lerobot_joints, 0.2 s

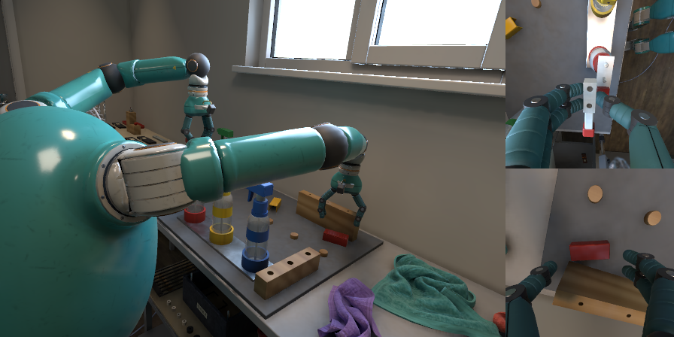R joints 100 55 -99 47 -66 80 91, 613 -373 101, -1 1 -100, -13 99 1, 87, tips 0 -53 146, 12 51 147, -12 52 147. L joints 113 50 -69 96 -72 99 -123, 443 74 279, 4 0 -100, -96 27 -4, 11, tips 0 14 145, 12 -14 146, -12 -13 146. Torso joints 473. Base. Camera -259 -595 510, 80 51 -31, 56 -83 8
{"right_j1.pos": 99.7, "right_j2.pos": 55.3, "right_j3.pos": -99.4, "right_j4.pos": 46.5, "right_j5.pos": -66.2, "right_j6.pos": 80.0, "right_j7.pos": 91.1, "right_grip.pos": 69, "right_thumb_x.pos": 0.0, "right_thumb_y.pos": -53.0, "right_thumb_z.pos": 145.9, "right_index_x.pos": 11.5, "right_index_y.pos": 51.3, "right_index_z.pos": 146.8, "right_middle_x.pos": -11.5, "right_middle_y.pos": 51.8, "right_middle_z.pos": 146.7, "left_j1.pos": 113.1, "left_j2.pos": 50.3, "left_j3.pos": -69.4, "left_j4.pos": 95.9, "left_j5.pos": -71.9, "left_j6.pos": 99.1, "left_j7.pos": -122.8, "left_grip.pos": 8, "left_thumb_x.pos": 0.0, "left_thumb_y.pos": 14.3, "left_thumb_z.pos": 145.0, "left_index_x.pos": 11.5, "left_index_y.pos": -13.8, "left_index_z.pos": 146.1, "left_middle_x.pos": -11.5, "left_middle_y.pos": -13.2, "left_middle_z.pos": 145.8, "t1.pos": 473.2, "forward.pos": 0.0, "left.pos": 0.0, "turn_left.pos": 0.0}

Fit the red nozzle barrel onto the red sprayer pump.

{"right_j1.pos": 99.7, "right_j2.pos": 55.3, "right_j3.pos": -99.5, "right_j4.pos": 46.7, "right_j5.pos": -66.3, "right_j6.pos": 79.9, "right_j7.pos": 91.1, "right_grip.pos": 70, "right_thumb_x.pos": 0.0, "right_thumb_y.pos": -52.5, "right_thumb_z.pos": 145.8, "right_index_x.pos": 11.5, "right_index_y.pos": 51.7, "right_index_z.pos": 146.8, "right_middle_x.pos": -11.5, "right_middle_y.pos": 51.7, "right_middle_z.pos": 146.5, "left_j1.pos": 113.1, "left_j2.pos": 50.3, "left_j3.pos": -69.4, "left_j4.pos": 95.8, "left_j5.pos": -71.9, "left_j6.pos": 99.1, "left_j7.pos": -122.9, "left_grip.pos": 0, "left_thumb_x.pos": 0.0, "left_thumb_y.pos": -0.2, "left_thumb_z.pos": 138.5, "left_index_x.pos": 11.5, "left_index_y.pos": -3.6, "left_index_z.pos": 142.2, "left_middle_x.pos": -11.5, "left_middle_y.pos": -1.3, "left_middle_z.pos": 140.7, "t1.pos": 473.2, "forward.pos": 0.0, "left.pos": 0.0, "turn_left.pos": 0.0}
